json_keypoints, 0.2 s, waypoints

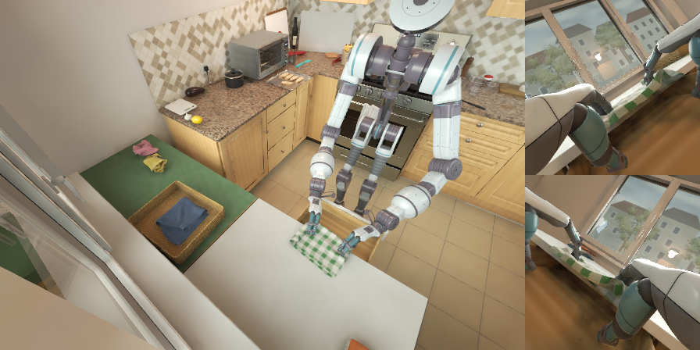R 782 -7 743, 60 22 -77, 72 27 64, 91, tips 21 3 154, 29 114 154, 6 114 154. L 783 188 744, 61 -22 -76, -71 25 -65, 91, tips 21 -2 153, 30 -113 155, 6 -114 155. Base. Camera 1465 237 1859, -54 -45 -71, -62 79 -4
{"right": {"points": [709.6, -32.6, 835.2, 742.4, -21.6, 707.6, 822.0, 8.0, 778.7], "thumb": [21.3, 2.7, 153.6], "index": [29.5, 113.7, 154.2], "middle": [6.1, 113.9, 154.4]}, "left": {"points": [709.8, 214.6, 835.1, 743.7, 201.9, 707.9, 823.0, 173.6, 780.3], "thumb": [21.2, -2.2, 152.8], "index": [29.8, -113.1, 155.1], "middle": [6.1, -114.1, 155.0]}, "base": [0.0, 0.0, 0.000]}

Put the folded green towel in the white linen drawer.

{"right": {"points": [705.3, -32.5, 834.5, 738.1, -21.4, 707.5, 816.4, 7.8, 776.4], "thumb": [21.5, 3.3, 153.6], "index": [30.5, 110.8, 154.2], "middle": [5.7, 111.3, 154.4]}, "left": {"points": [703.7, 214.4, 833.5, 737.5, 201.7, 706.8, 815.7, 173.8, 777.3], "thumb": [21.3, -2.3, 152.9], "index": [29.9, -112.0, 155.4], "middle": [6.6, -111.4, 155.1]}, "base": [0.1, 0.0, 0.000]}
